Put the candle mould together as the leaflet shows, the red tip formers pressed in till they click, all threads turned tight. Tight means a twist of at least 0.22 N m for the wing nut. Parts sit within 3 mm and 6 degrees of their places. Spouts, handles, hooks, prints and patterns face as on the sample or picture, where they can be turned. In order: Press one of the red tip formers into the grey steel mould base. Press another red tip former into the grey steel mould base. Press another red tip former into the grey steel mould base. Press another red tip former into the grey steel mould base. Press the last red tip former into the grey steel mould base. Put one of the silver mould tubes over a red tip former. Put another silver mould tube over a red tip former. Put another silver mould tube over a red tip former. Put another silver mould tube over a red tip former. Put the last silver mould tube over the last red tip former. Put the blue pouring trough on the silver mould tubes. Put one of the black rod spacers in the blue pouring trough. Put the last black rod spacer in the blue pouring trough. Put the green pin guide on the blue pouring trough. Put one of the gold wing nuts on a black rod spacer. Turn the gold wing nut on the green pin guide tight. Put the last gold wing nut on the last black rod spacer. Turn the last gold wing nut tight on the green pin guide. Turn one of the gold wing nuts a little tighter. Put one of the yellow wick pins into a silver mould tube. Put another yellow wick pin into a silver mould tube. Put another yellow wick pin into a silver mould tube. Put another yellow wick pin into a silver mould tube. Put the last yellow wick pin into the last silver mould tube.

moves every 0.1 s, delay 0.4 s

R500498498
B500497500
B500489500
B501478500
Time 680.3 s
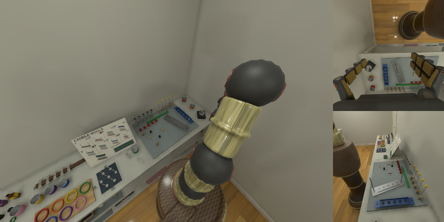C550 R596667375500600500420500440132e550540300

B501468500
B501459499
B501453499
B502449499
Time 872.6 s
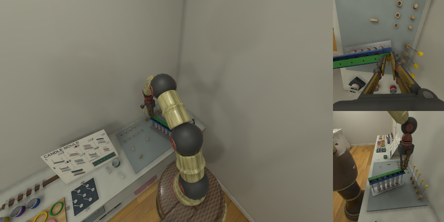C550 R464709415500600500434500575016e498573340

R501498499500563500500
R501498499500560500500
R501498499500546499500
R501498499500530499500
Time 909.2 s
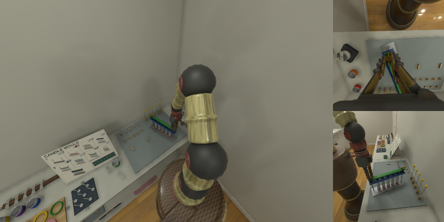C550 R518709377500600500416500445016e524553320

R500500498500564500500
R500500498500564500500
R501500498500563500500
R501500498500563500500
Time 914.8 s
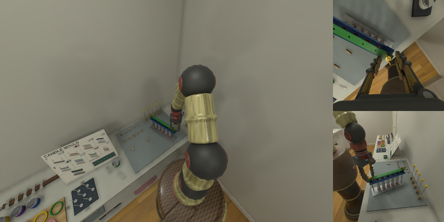C550 R518710377500600500600500493045e524553320

hold
hold
R500498498500503500500
R500498498500517500500
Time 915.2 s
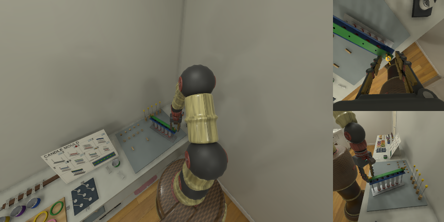C550 R518710377500600500600500494043e524553320

R501498498500533500500
R501498498501548500500
R501498498500558500493
R501498498500562500500
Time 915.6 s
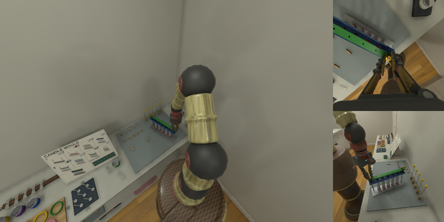C550 R518710377500600500600500491017e524553320

R501498498500563500500
R501498498500563500500
R501498498500563500500
R501498498500563500500
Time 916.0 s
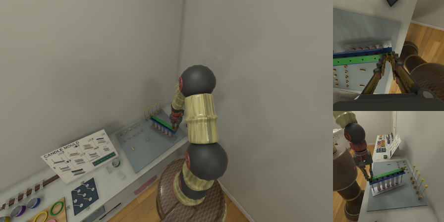C550 R518710377500600500570500428016e524553319

R501498497500563500500
R501498497500563500500
R501498497500563500500
R501498497500563500500
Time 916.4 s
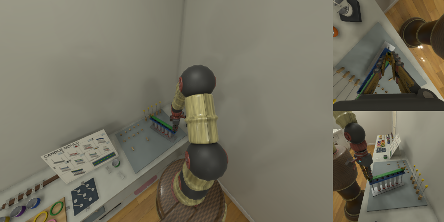C550 R518710377500600501488501401016e524553319

R501498497500563500500
R500498497500563500500
R500498497500563500500
R500498497500563500500
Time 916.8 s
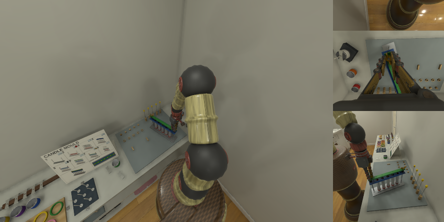C550 R518710377500600501415501447016e524553319

R500498497500563500500
R500498498500563500500
R500498498500563500500
R500498498500563500500
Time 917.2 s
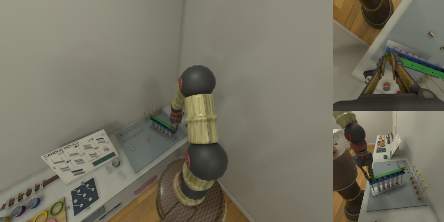C550 R518710377500600500406500533016e524553319

R500498498501563500500
R500498498501563500500
R500498498500563500500
R500498498500563500500
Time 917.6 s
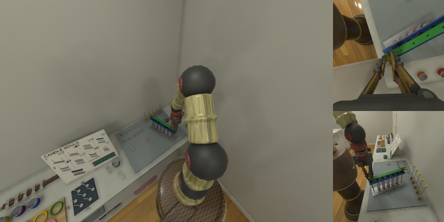C550 R518710377500600500467500594016e524553319

R500498498501561500500
R500498498500554500500
R500498498500544500500
R501498498500527500500
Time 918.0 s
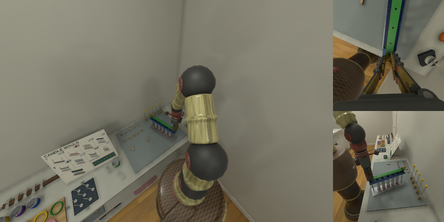C550 R518710377500600500553500585016e524553319

hold
hold
hold
R501498498500498500529
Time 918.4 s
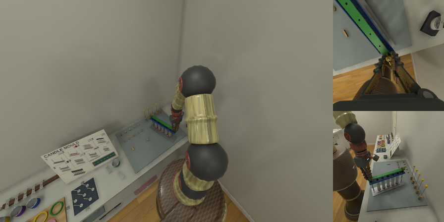C550 R518710377500600500595500530015e524553319

R501498498500497500500
hold
hold
hold
R501498498500496499500
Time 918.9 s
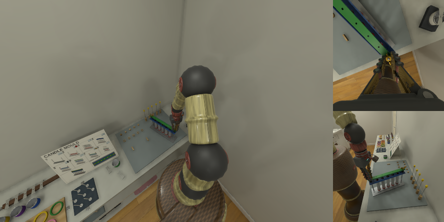C550 R518710377500600500596500526015e524553319

R501498498500484499500
R501498498500469500500
R500498499500453500500
R500498500500443500500
R499499500500438500500
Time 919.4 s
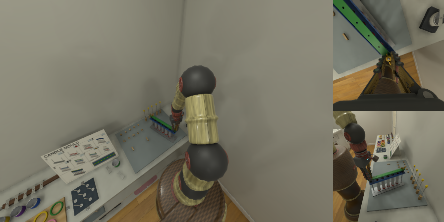C550 R518710377500600500596500529015e524553319

R499499499500437500500
R500499498500437500500
R500498498500438500500
R500498498500438500500
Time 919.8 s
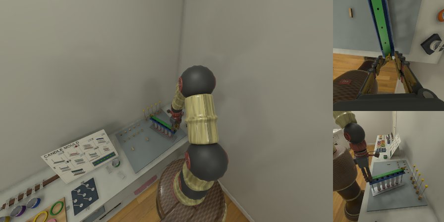C550 R518710377500600500562500578043e524553320

R500498498500438500500
R500498499500437500500
R500498499500437500500
R500499499500438500500
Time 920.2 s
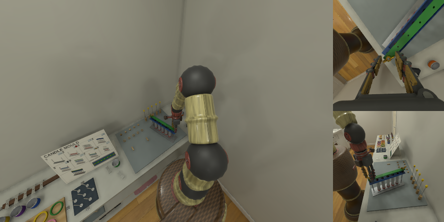C550 R518710377500600500478500598045e524553319

R500499498500438500500
R501498498500437500500
R501498499500437500500
R500498499500438500500
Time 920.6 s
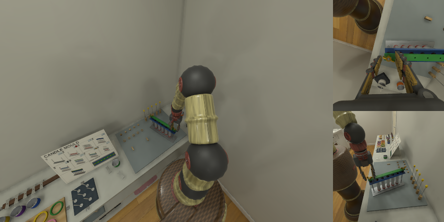C550 R518710377500600500410500544045e524553319

R500499499500438500500
R500499498501437500500
R500499498501437500500
R500498498500438500500
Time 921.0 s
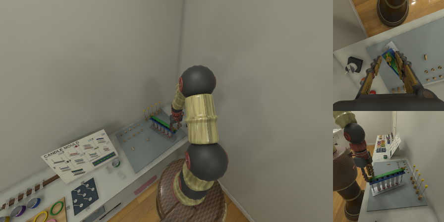C550 R518710377500600500410500457045e524553319

R500498499500438499500
R500498499500438500500
R499499499500437500500
R500498499500437500500
